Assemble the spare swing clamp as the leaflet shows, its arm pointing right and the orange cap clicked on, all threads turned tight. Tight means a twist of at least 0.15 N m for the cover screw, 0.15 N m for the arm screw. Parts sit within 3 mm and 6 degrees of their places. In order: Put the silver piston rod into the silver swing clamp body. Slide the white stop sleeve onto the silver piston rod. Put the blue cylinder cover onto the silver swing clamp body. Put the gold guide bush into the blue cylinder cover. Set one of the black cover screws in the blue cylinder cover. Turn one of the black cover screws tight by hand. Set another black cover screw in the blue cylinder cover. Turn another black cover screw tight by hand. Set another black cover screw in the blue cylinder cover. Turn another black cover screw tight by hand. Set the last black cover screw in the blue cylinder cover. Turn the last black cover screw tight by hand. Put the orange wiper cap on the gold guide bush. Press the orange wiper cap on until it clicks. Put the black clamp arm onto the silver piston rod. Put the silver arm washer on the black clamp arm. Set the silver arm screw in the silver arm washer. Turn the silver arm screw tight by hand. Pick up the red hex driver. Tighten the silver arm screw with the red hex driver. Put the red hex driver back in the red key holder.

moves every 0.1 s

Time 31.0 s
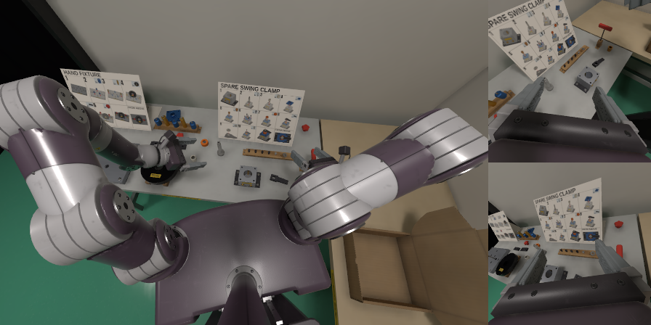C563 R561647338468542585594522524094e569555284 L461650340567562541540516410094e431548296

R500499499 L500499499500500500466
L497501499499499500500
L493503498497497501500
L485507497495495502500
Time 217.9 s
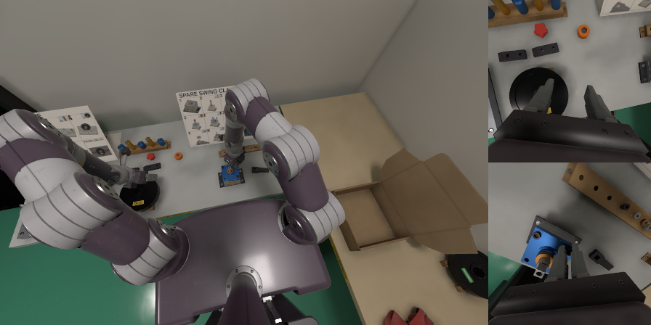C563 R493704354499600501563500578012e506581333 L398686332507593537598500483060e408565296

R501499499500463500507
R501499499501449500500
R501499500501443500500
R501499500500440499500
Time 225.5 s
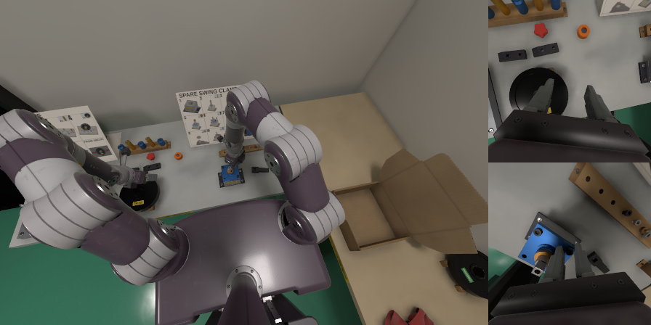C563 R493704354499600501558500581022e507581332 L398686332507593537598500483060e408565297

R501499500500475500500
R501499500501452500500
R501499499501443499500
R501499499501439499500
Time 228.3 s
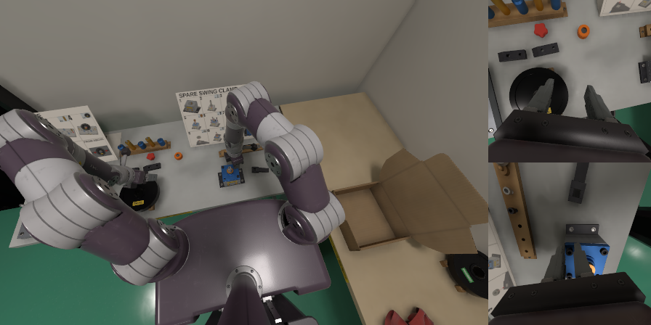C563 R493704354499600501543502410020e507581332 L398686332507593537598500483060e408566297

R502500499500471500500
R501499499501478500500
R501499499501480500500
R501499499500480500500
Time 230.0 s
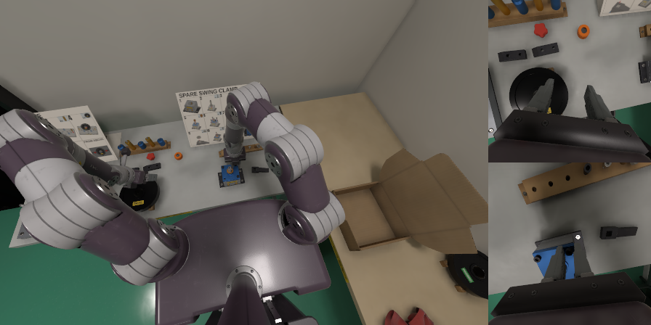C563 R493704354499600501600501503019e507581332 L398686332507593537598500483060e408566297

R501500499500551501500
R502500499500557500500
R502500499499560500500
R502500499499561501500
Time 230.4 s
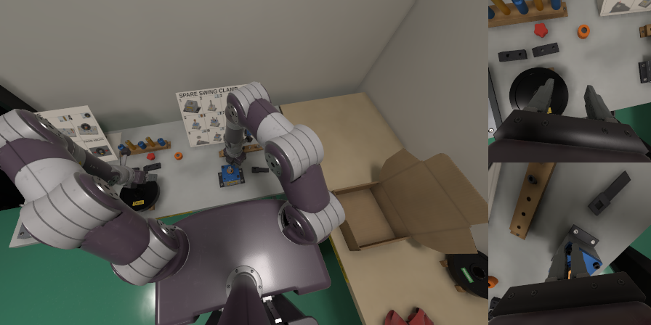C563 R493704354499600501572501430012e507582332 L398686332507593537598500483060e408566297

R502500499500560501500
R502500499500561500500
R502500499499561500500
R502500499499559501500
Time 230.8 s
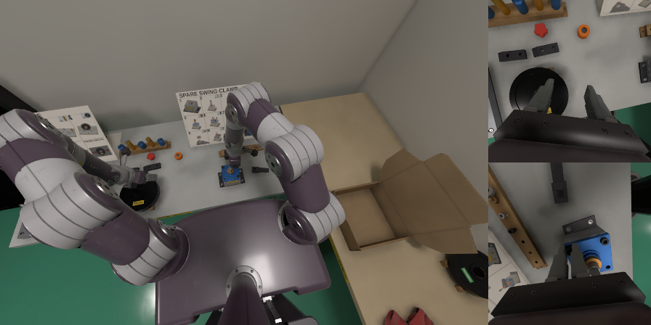C563 R493704354499600502491502400012e507582332 L398686332507593537598500483060e408566297

R502500499499544501500
R502500499500530500500
R502500499500522500500
R502500499500521500500
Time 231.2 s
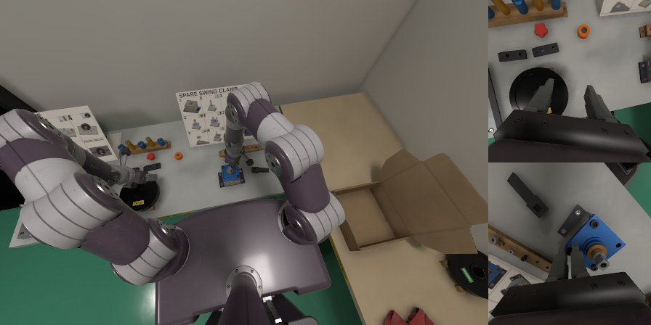C563 R493704354499600502444501417012e507582332 L398686332507593537598500483060e408565297

R502500499500521500500
R502500499500523500500
R501500499499536501500
R501500499499549501500
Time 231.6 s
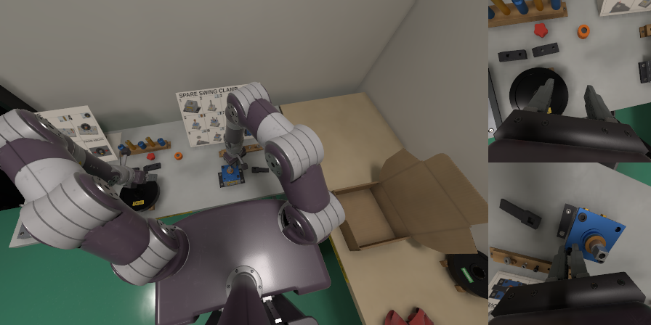C563 R493704354499600501416500445012e507582332 L398686332507593537598500483060e408566297

R501500499500543500500
R502500499500530500500
R501500499500522501500
R501500499500520501500
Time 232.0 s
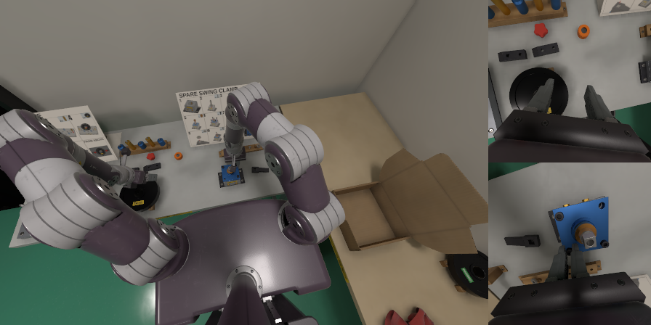C563 R493704354499600501400499492012e507582332 L398686332507593537598500483060e408566297

R501500499500520500500
R501500499500520500500
R501500499500520500500
R501500499500520501500
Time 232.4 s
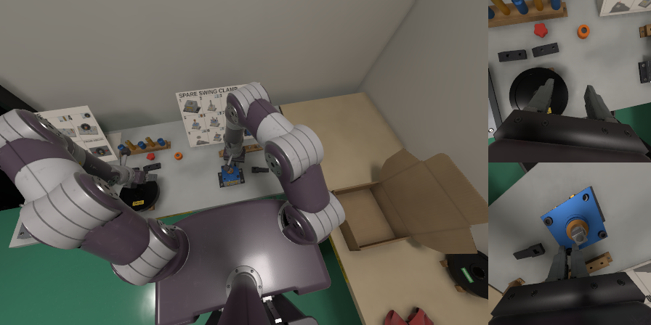C563 R493704354499600502402499522012e507582332 L398686332507593537598500483060e408566297

R501500499500520501500
R501500499499520500500
R501500499499520500500
R501500499500523501500
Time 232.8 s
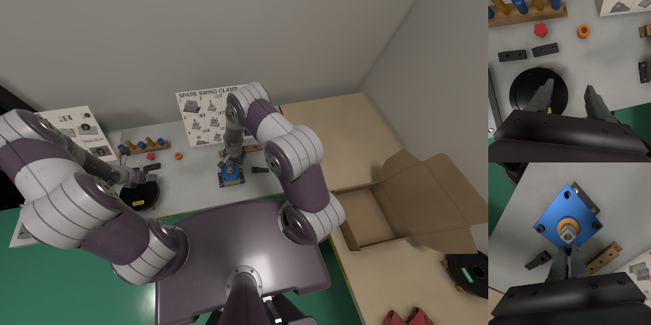C563 R493704354499600501413499549012e507582332 L398686332507593537598500483060e408566297

R501500499500536501500
R501500499500549501500
R501500499500543500500
R501500499500530500500
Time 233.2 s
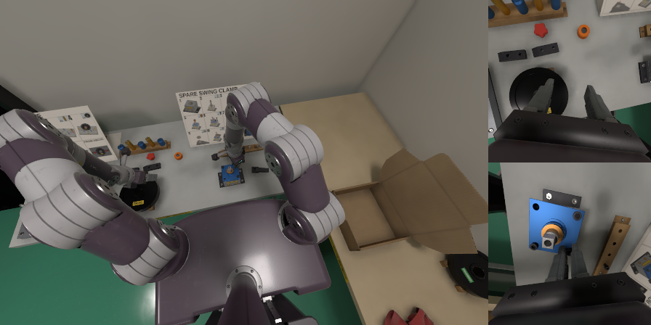C563 R493704354499600501454499589012e507582332 L398686332507593537598500483060e408566297

R501500499500522501500
R501500499500520501500
R501500499500520500500
R501500499500523500500
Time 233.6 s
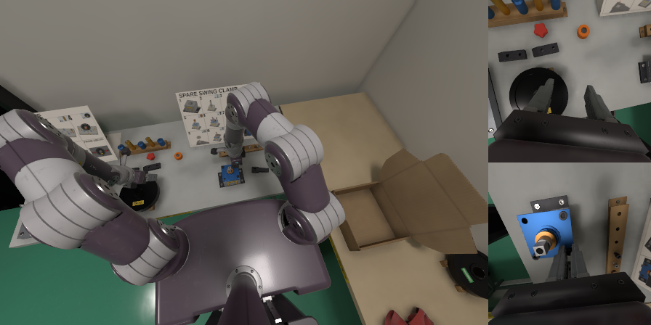C563 R493704354499600501483499599012e507582332 L398686332507593537598500483060e408566297

R501500499500536501500
R501500499500550501500
R501500499500553501500
R501500499499542500510
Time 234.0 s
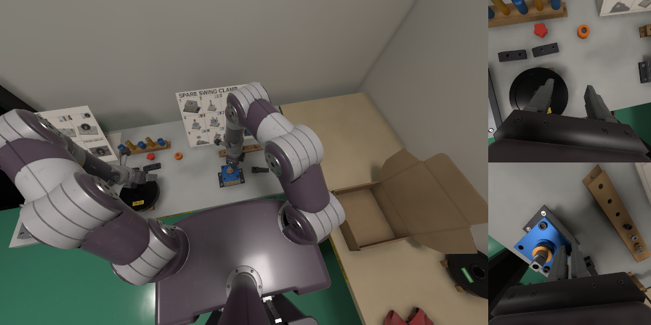C563 R493704354499600502544499590012e507582332 L398686332507593537598500483060e408566297

R501500499500509500508
R501499500500475500500
R501499500500452500500
R501499500501443500500
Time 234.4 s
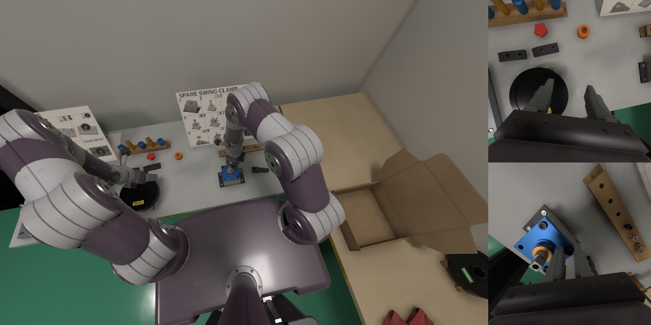C563 R493704354499600501526499597020e507582332 L398686332507593537598500483060e408566297

R501499499501439500500
R501499499500439500500
R501499499500438499500
R501499500501442500500
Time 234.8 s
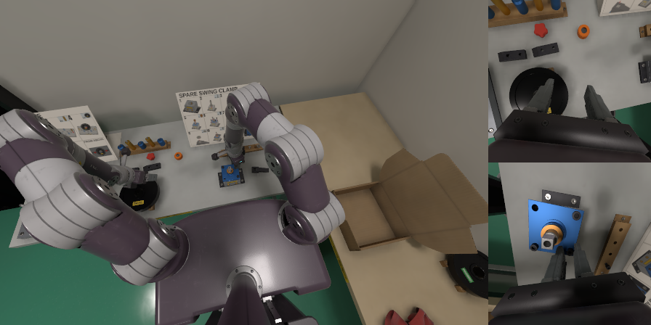C563 R493704354499600501441499581020e507582332 L398686332507593537598500483060e408566297

R501499499500455500500
R502500499500471500500
R501500499500478500500
R501499499500480500500
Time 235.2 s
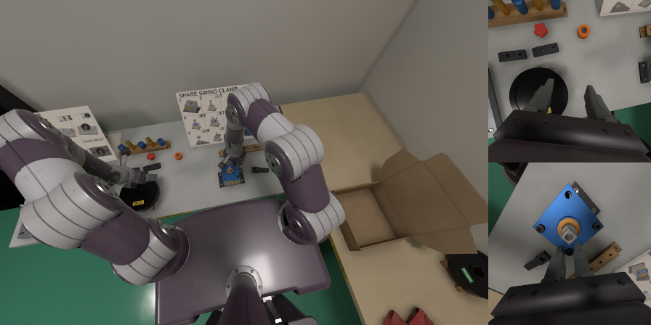C563 R493704354499600501409498541020e507582332 L398686332507593537598500483060e408566297

R501499499500480500500
R501499499500480500500
R502499499501480500500
R502499499501480500500
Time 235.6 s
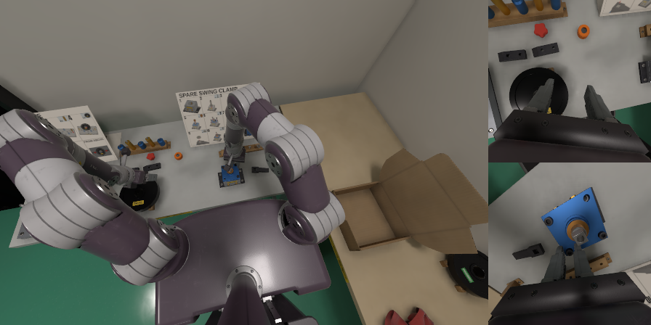C563 R493704354499600501401499517020e507582332 L398686332507593537598500483060e408566297

R501500499500480499500
R501500500500480499500
R501499500500480500500
R501499499500480500500
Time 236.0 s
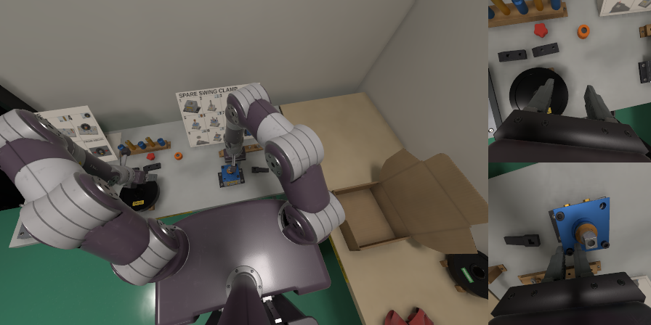C563 R493704354499600501401499483020e507582332 L398686332507593537598500483060e408566297

R501499499500480500500
R501499499500480500500
R501499499500480500500
R501500499500480500500
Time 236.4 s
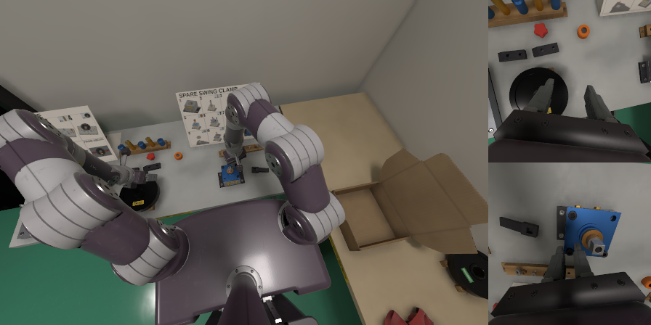C563 R493704354499600501411500455020e507582332 L398686332507593537598500483060e408566297

R501500499501480500500
R502499499501477500500
R502499499500464500500
R501499499500452500500
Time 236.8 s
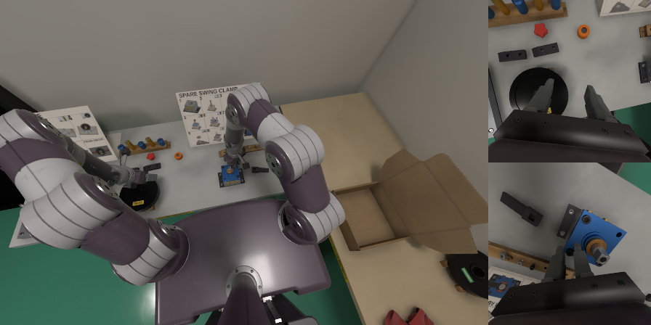C563 R493704354499600501434500425020e507582332 L398686332507593537598500483060e408566297

R501499500500457500500
R501499500501470500500
R501499499501478500500
R501499499500480499500
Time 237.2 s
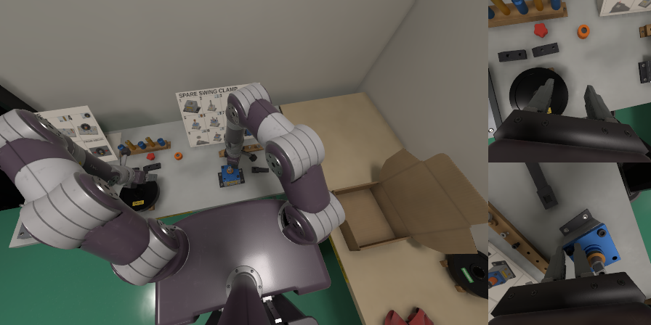C563 R493704354499600501478501402020e507582331 L398686332507593537598500483060e408566297

R501499499500480499500
R501500500500477500500
R501500499500464500500
R502499499501449500500
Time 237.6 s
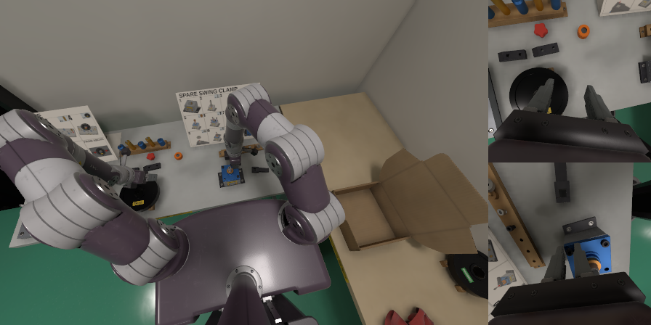C563 R493704354499600501517501401020e507582331 L398686332507593537598500483060e408566297

R501499499501441500500
R501499499501439500500
R501499500500439500500
R501499500500440499500
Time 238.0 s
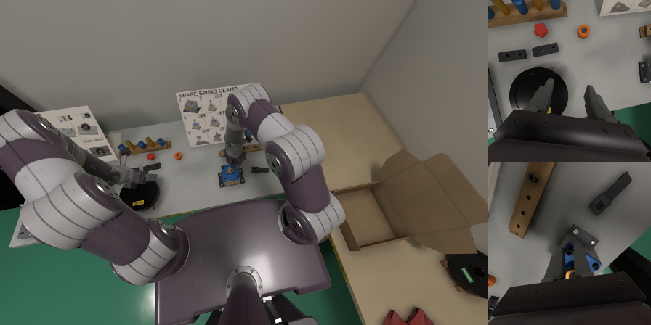C563 R493704354499600501586502449020e507582332 L398686332507593537598500483060e408566297

R501499500501445499500
R501499499501458500480
R501499499500492501500
R502500499500525501500
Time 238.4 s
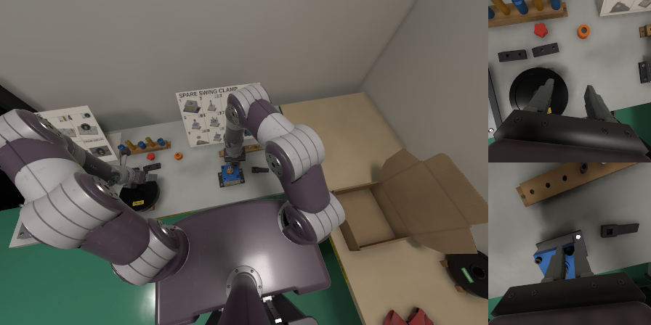C563 R493704354499600501600501501020e507582331 L398686332507593537598500483060e408566297

R502500499500548500500
R501499499500557500500
R501499499500560501500
R501499499499561501500
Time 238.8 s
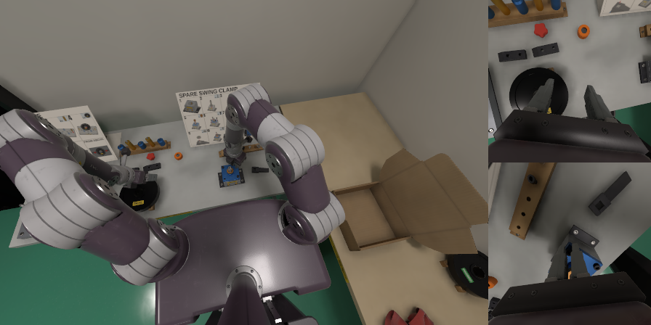C563 R493704354499600502579502439012e507582331 L398686332507593537598500483060e408565296

R501499499499561501500
R501499499499561501500
R501499499500561501500
R501499499499562500500
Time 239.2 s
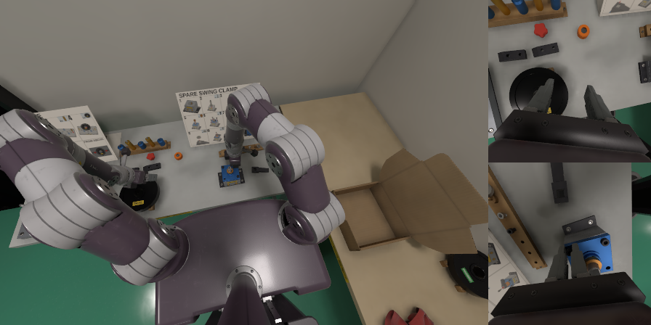C563 R493704354499600501503501400012e507582331 L398686332507593537598500483060e408566297

R501499499499561501500
R501499499500558501500
R501499499500545501500
R501499499500530500500
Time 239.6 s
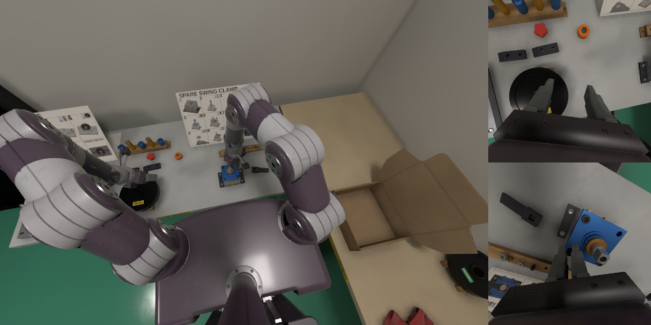C563 R493705354499600502423500436012e507582331 L398686332507593537598500483060e408566297

R501499499500522500500
R501499499500520501500
R501499499500520501500
R501499499499520501500
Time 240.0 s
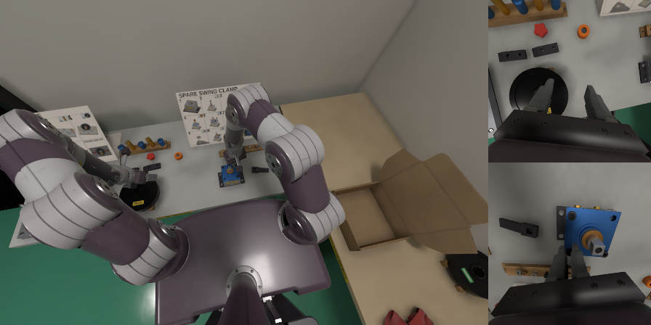C563 R493705354499600502408500460012e507582331 L398686332507593537598500483060e408566297

R501499499499520500500
R501499499500520500500
R501499500500520500500
R501499500500520501500
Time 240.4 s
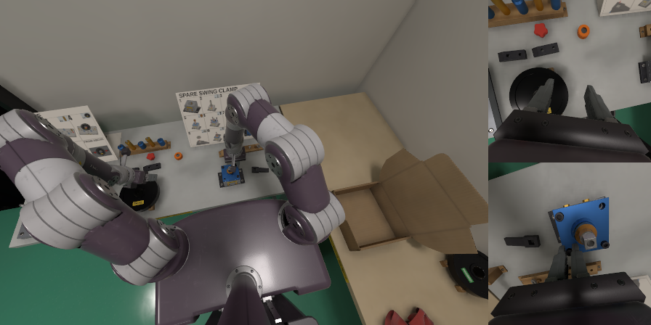C563 R493705354499600501400499492012e507582331 L398686332507593537598500483060e408566297

R501499500500520501500
R501499500500523500500
R501499500500536500500
R501499500500551501500
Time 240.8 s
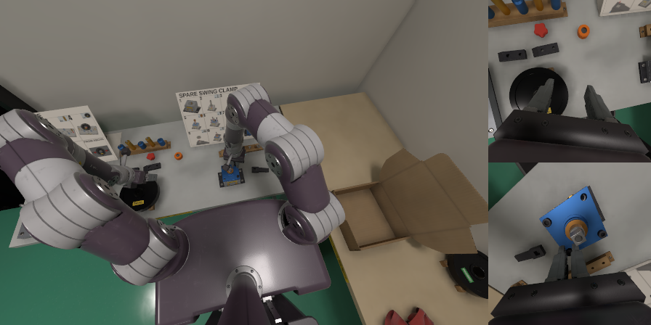C563 R493705354499600501405499530012e507582332 L398686332507593537598500483060e408566297

R501499500500559501500
R502500500500561501500
R502500499500561500500
R502500499500561500500
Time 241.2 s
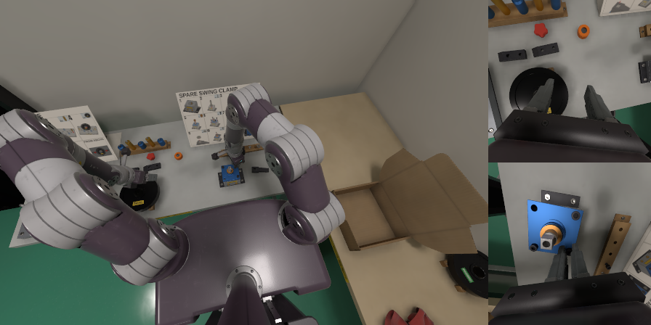C563 R493705354499600501461499592012e507582332 L398686332507593537598500483060e408566297

R501500499500562500500
R501499499500485500500
hold
hold
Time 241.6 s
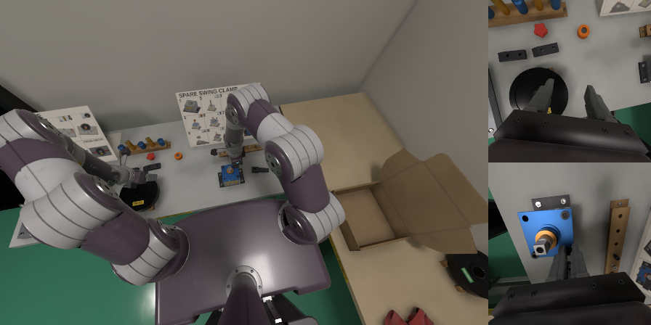C563 R493705354499600501471499596012e507582332 L398686332507593537598500483060e408566297

hold
hold
R501499499500500500510
R501499499500500500508
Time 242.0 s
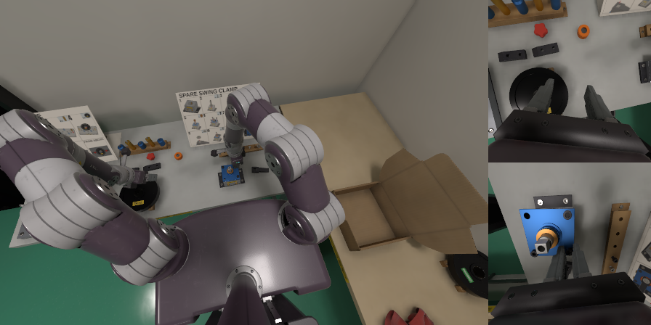C563 R493705354499600501469499595021e507582332 L398686332507593537598500483060e408566297

hold
hold
R501497500
R501491500500499500500
R502485502500494500507
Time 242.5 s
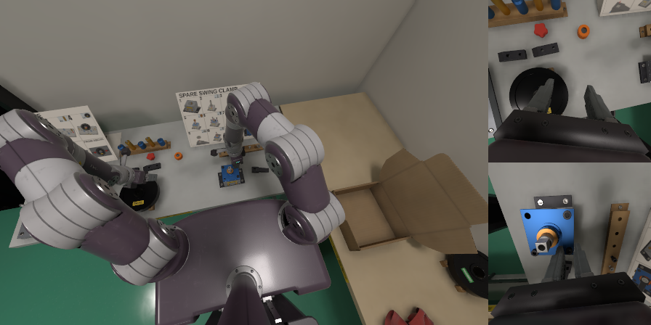C563 R493703354500600501469499595020e507581331 L398686332507593537598500483060e408566297

R503481506500481500500
R505481511500469500500
R506487515500460500500
R506493517500455500500
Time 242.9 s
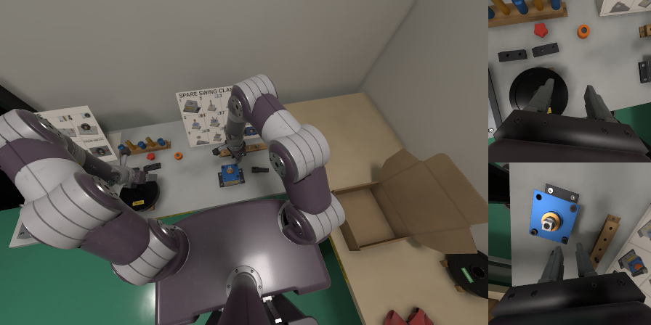C563 R495696359499600501434499575027e510576331 L398686332507593537598500483060e408566297

R507499517500454500500
R506501518500454500500
R507503518500453500500
R507503517501453500500
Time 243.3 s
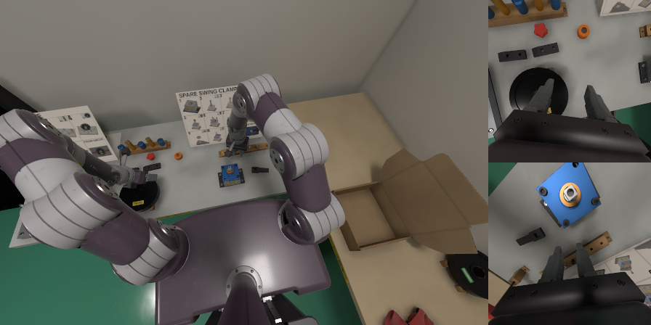C563 R497697366499600500402499518027e513579335 L398686332507593537598500483060e408566296

R506504517501453500500
R506504517501453500500
R507504517501453499500
R507504518501454500500
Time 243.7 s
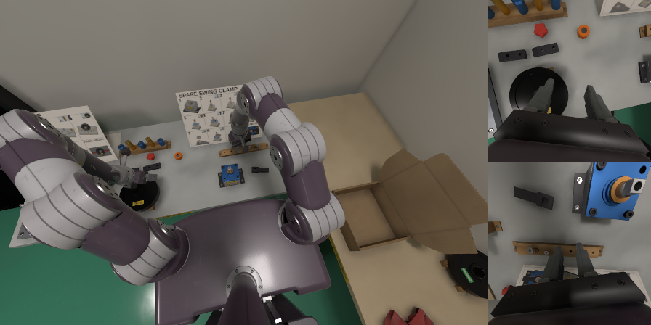C563 R500699374499600500412500452027e515583338 L398686332507593537598500483060e408566296

R506504517501454500500
R506505517500453500500
R506506518501453500500
R506508517501454500500
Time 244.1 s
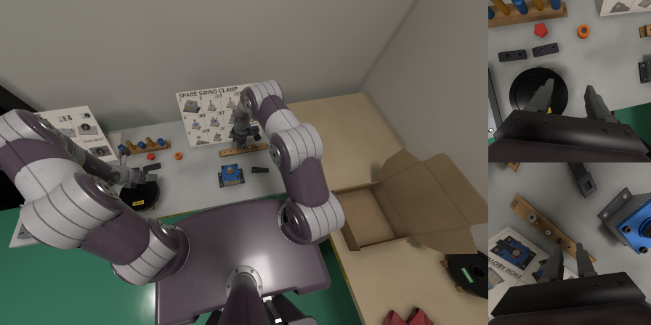C563 R502701381499600500462500407027e517588342 L398686332507593537598500483060e408565296

R506511515501458500500
R506513513501464500500
R504514508501477500500
R502512503501489500500
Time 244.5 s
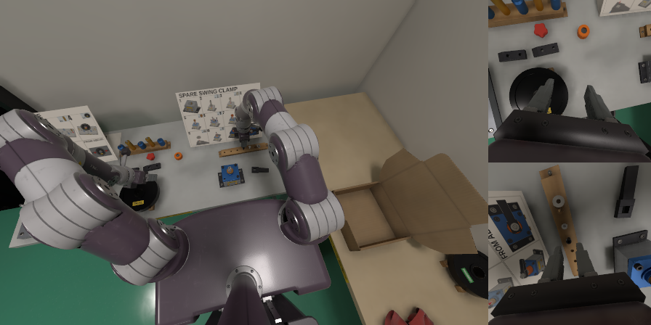C563 R504707387499600500512500401027e518596344 L398686332507593537598500483060e407565296

R501506500501496500500
hold
R501499499500500500500
hold
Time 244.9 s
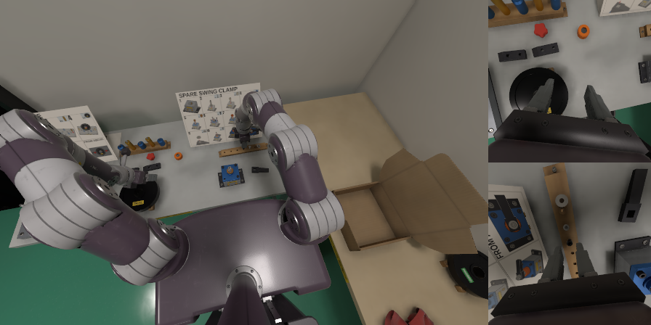C563 R504708387499600501516501401027e518597345 L398686332507593537598500483060e408565296

hold
R501506499
R501513499
R501518499
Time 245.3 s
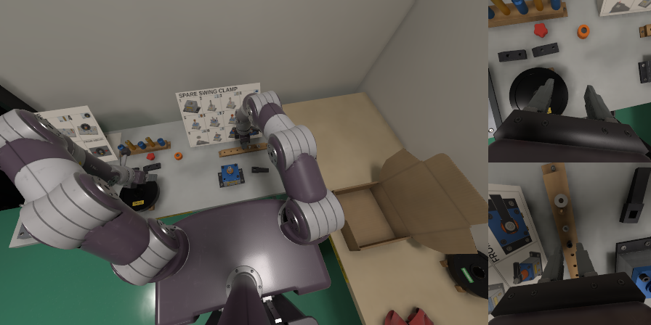C563 R504711387500600500516500401027e518600345 L398686332507593537598500483060e408566296

R501518500
R501514499
R501507499
R501502499
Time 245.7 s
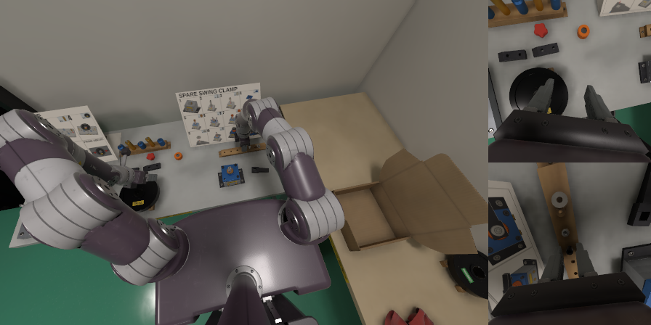C563 R504717387500600500516500401027e518606345 L398686332507593537598500483060e408565296

hold
hold
R501499500500500500473
hold
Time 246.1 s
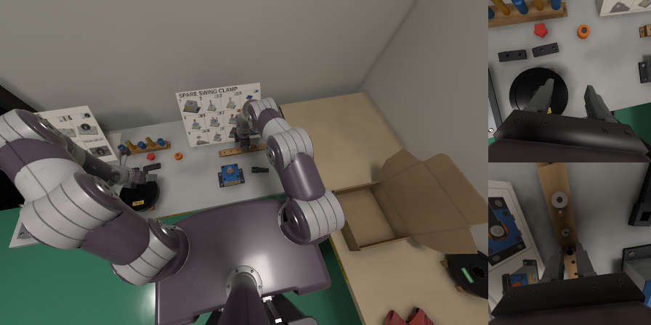C563 R504717387500600500516500401012e518606345 L398686332507593537598500483060e408565296

hold
hold
R501498498
R501493499
R501487499
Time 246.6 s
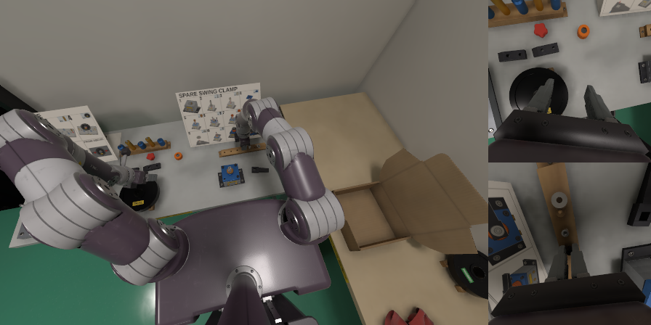C563 R504717387500600500516500401012e518605345 L398686332507593537598500483060e408566296

R501484499
R501485499
R501490499
hold
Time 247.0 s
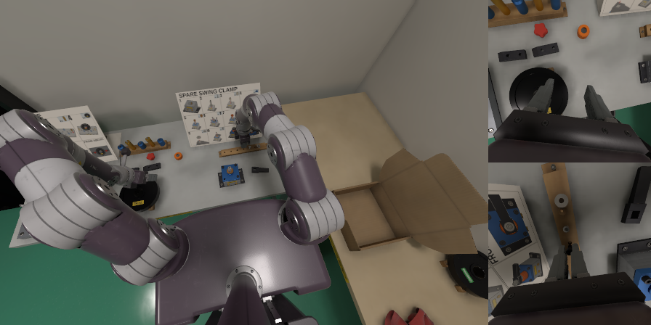C563 R504711387500600500516501401012e518600345 L398686332507593537598500483060e408565296

hold
hold
R500493498501499500500
R499487495501496500500
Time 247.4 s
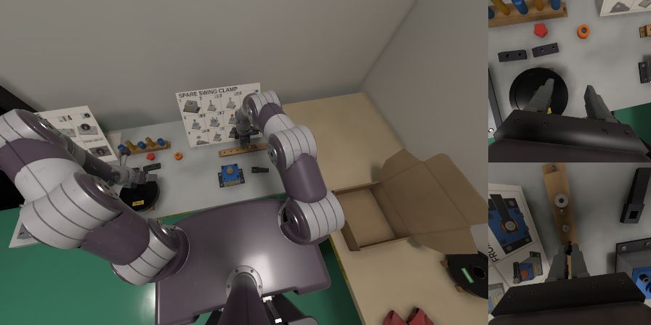C563 R504709387500600501517501401012e518599344 L398686332507593537598500483060e407566296

R496479487500488500500
R492475478499480500500
R487470469499471500500
R484469462499465500500
